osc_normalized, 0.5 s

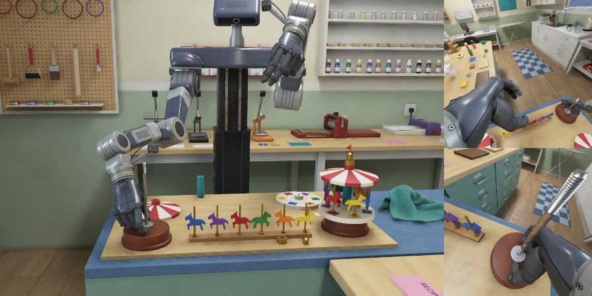R 688 -318 48, -13 37 -92, 99 0 -14, 29, tips 17 17 107, 16 78 107, 6 44 74, -10 41 64, -22 39 59. L 666 -6 434, 0 -50 -87, -100 0 0, 47, tips 15 -16 125, 24 -78 125, 7 -78 125, -10 -41 66, -21 -39 60. Base. Camera 1675 -220 470, -97 10 -21, 10 100 1

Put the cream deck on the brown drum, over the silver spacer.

[0.003, 0.000, 0.195, 0.000, 0.000, 0.000, 0.41, 0.000, 0.000, 0.000, 0.002, -0.022, 0.001, 0.000, 0.000, 0.000, 0.003, -0.007, 0.010, 0.000, 0.000, 0.000, 0.002, -0.001, -0.001, 0.000, 0.000, 0.000, 0.02, 0.000, 0.000, 0.000, 0.000, 0.000, 0.000, 0.000, 0.000, 0.000, 0.000, 0.000, 0.000, 0.000, 0.000, 0.000, 0.000, 0.000, 0.000]
